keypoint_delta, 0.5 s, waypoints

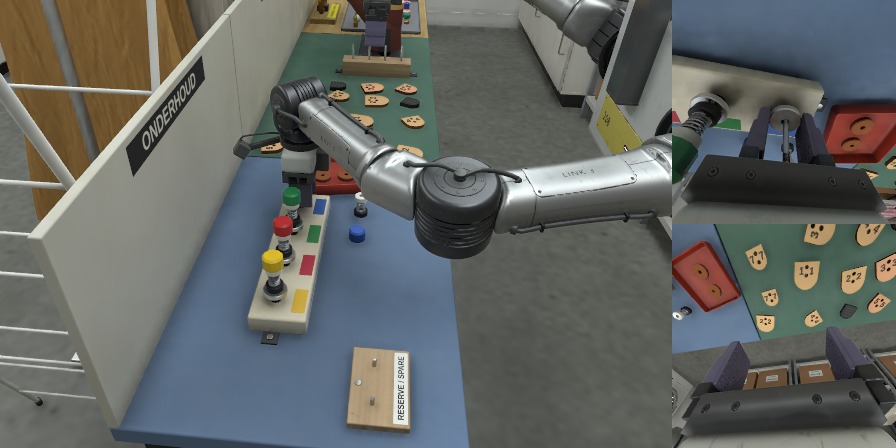R 86 366 1125, 0 100 0, 10 0 99, 94. L -53 550 807, 1 100 0, 10 0 100, 34. Camera 608, 1 61 79, 100 -1 0

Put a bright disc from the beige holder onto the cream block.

R500500500500500499500500499 L500501500501499515499499485
